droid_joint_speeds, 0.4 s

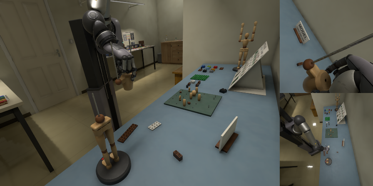R joints 151 21 -67 117 -87 38 58, 293 -516 1019, -3 -5 -100, 92 -38 -1, 22, tips 13 16 104, 13 63 105, 5 38 53, -9 36 47. Torso joints 827. Base. Camera 432 -922 1143, -22 89 -40, 98 19 -12

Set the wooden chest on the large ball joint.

[-0.06, 0.23, -0.47, -0.60, -0.45, 0.42, 0.56, 0.92, 0.000, 0.000, 0.000, 0.000, 0.000, 0.000, 0.000, 0.000, 0.000, 0.000, 0.000, 0.000, 0.000, 0.000, 0.000, 0.000]
